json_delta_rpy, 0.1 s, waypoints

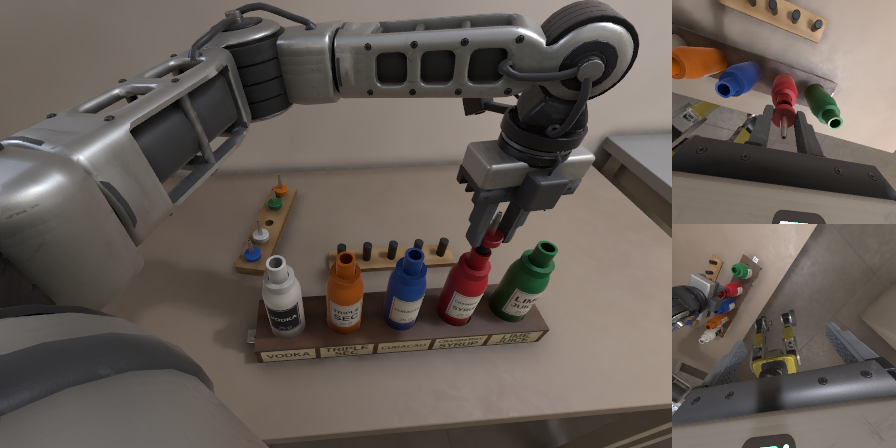R 371 -159 1302, 0 0 -100, 0 -100 0, 110. L 444 57 1006, 0 0 -100, 71 -70 0, 30. Base. Head 36 45. Camera 106 48 1301, 57 42 -71, 59 -81 0

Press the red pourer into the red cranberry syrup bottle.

{"right": {"position": {"x": -0.4, "y": -0.6, "z": 0.2}}, "left": {"position": {"x": 0.1, "y": 0.2, "z": -7.4}, "rotation": {"roll": -0.2, "pitch": 0.3, "yaw": -0.1}, "grip": 0.01}, "head": {"pan": -0.1, "tilt": -0.1}}
